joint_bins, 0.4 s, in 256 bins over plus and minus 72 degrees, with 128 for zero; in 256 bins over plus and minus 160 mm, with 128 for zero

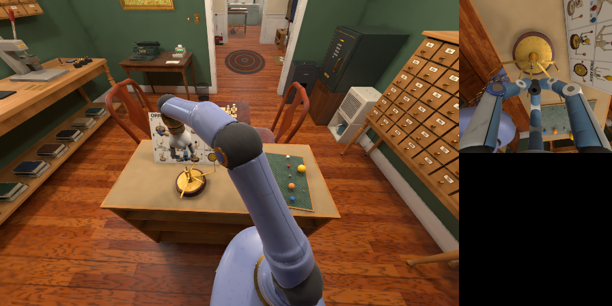R joints -40 37 6 69 -3 75 91, 461 377 223, -1 0 -100, 70 -71 -1, 14, tips 0 -16 146, 12 7 145, -13 8 145. Torso joints 517. Base. Camera 19 156 740, 68 4 -74, 6 -100 0

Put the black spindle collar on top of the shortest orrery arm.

126 130 128 129 128 125 130 1 128 128 128 128 128 128 128 128 128 128 128 128 128
